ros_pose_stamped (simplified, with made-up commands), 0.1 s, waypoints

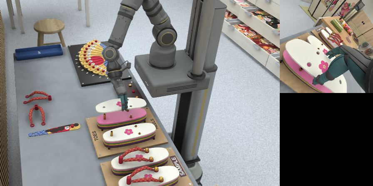R 336 236 108, -3 1 -100, -2 100 1, 76, tips 12 -5 104, 18 85 105, 3 83 105. Base. Camera 645 1297 984, -28 -75 -60, -95 31 5
pose: {position: {x: 0.3363, y: 0.2364, z: 0.1084}, orientation: {x: 0.008, y: -1.000, z: -0.007, w: 0.016}}
gripper: {position: 0.0763}
thumb: {thumb_x: 0.0124, thumb_y: -0.0049, thumb_z: 0.1041}
index: {index_x: 0.0178, index_y: 0.0852, index_z: 0.1053}
middle: {middle_x: 0.0030, middle_y: 0.0829, middle_z: 0.1050}
base: {forward: 0.0000, left: 0.0000, turn_left: 0.000}

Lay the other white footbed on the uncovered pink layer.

pose: {position: {x: 0.3345, y: 0.2398, z: 0.1025}, orientation: {x: 0.009, y: -1.000, z: -0.008, w: 0.015}}
gripper: {position: 0.0729}
thumb: {thumb_x: 0.0129, thumb_y: -0.0031, thumb_z: 0.1052}
index: {index_x: 0.0178, index_y: 0.0852, index_z: 0.1052}
middle: {middle_x: 0.0031, middle_y: 0.0814, middle_z: 0.1052}
base: {forward: -0.0001, left: 0.0000, turn_left: 0.000}
